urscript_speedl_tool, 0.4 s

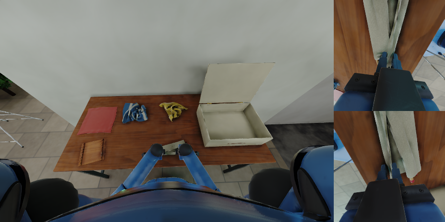R 102 852 241, -1 98 21, -4 -21 98, 18. L -58 845 239, 0 98 21, 4 21 -98, 18. Base. Camera 874, 0 80 60, 100 0 0

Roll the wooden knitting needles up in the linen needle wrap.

speedl(in_tool([-0.001, 0.000, -0.015, 0.00, 0.00, 0.00]), a=5) # right
rq_move(207) # right
speedl(in_tool([0.000, 0.000, -0.015, 0.00, 0.00, 0.00]), a=5) # left
rq_move(207) # left
set_base([0.000, 0.000, 0.000])
